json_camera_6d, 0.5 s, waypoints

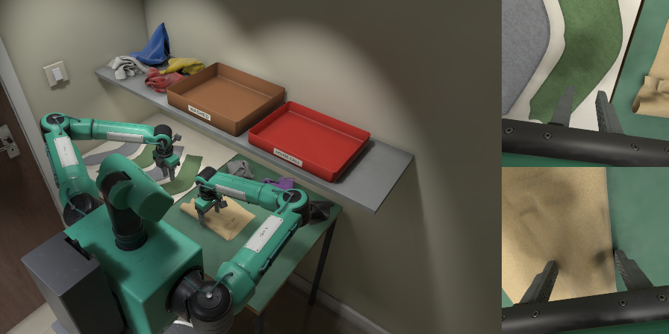R -165 198 1524, -3 75 66, -60 52 -61, 78. L -347 37 1599, -3 75 66, 80 41 -44, 30. Base. Camera 1960, 3 -75 -66
{"right": {"position": [-0.165, 0.198, 1.524], "rotation": [0.796, 0.419, -0.437, -0.604, 0.517, -0.606], "gripper": 0.078}, "left": {"position": [-0.347, 0.037, 1.599], "rotation": [0.598, -0.516, 0.613, 0.801, 0.411, -0.436], "gripper": 0.030}, "base": [0.000, 0.000, 0.000]}

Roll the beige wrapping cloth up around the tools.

{"right": {"position": [-0.165, 0.203, 1.528], "rotation": [0.797, 0.419, -0.436, -0.604, 0.518, -0.606], "gripper": 0.078}, "left": {"position": [-0.347, 0.037, 1.599], "rotation": [0.598, -0.516, 0.613, 0.801, 0.411, -0.436], "gripper": 0.030}, "base": [0.000, 0.000, 0.000]}
